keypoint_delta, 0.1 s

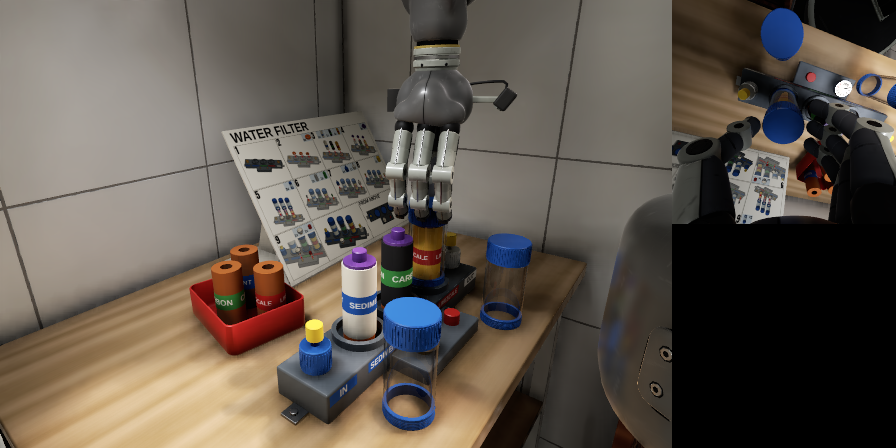R 132 177 594, 0 100 0, -42 0 -91, 63, tips 0 -45 176, 30 42 178, 0 42 178, -30 42 178. Camera 1081, -1 34 94, 100 3 0

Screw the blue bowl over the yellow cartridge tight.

R500505500492500493507500507t500504500i500496500m500496500r500495500
